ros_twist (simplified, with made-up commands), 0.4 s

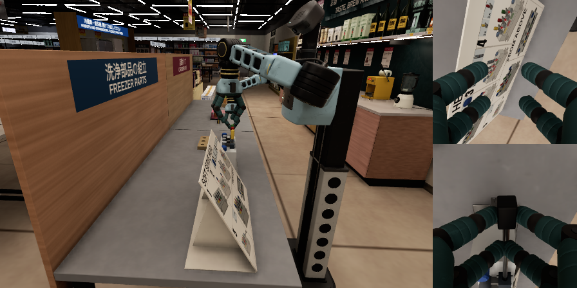R 356 -260 984, 0 33 -94, -100 -1 0, 10, tips 19 -11 130, 19 15 131, -19 4 130, -19 -5 130. L 382 277 1171, 0 0 -100, -96 -30 0, 29, tips 18 22 131, 19 -23 131, -19 -22 131, -19 22 131. Base. Camera 387 1110 1375, 4 -94 -34, -100 -5 2

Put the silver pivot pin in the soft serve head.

right_twist: {linear: {x: 0.000, y: 0.020, z: -0.001}, angular: {x: 0.00, y: 0.00, z: 0.00}}
right_gripper: {position: 0.000}
right_thumb: {thumb_x: 0.000, thumb_y: 0.000, thumb_z: 0.000}
right_index: {index_x: 0.000, index_y: 0.000, index_z: 0.000}
right_middle: {middle_x: 0.000, middle_y: 0.000, middle_z: 0.000}
right_ring: {ring_x: 0.000, ring_y: 0.000, ring_z: 0.000}
left_twist: {linear: {x: 0.000, y: 0.000, z: 0.000}, angular: {x: 0.00, y: 0.00, z: 0.00}}
left_gripper: {position: 0.029}
left_thumb: {thumb_x: 0.000, thumb_y: 0.000, thumb_z: 0.000}
left_index: {index_x: 0.000, index_y: 0.000, index_z: 0.000}
left_middle: {middle_x: 0.000, middle_y: 0.000, middle_z: 0.000}
left_ring: {ring_x: 0.000, ring_y: 0.000, ring_z: 0.000}
cmd_vel: {linear: {x: 0.000, y: 0.000}, angular: {z: 0.000}}
